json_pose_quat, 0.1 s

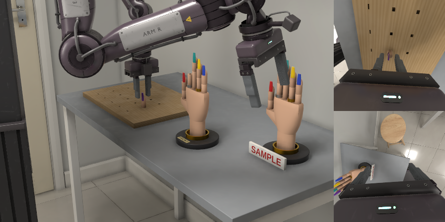R 449 -366 1025, 23 -8 -97, -85 -51 -16, 110. L 352 342 819, 0 0 -100, 97 24 0, 31. Base. Camera -65 -1261 1346, 28 90 -34, 95 -31 -2
{"right": {"position": [0.449, -0.366, 1.025], "rotation": [0.023, -0.860, 0.495, -0.121], "gripper": 0.110}, "left": {"position": [0.352, 0.342, 0.819], "rotation": [0.001, -0.615, -0.789, 0.001], "gripper": 0.031}, "base": [0.000, 0.000, 0.000]}

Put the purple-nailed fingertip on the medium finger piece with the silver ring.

{"right": {"rotation": [0.024, -0.860, 0.495, -0.121]}, "left": {"position": [0.353, 0.342, 0.792], "rotation": [0.002, -0.615, -0.788, 0.001]}}
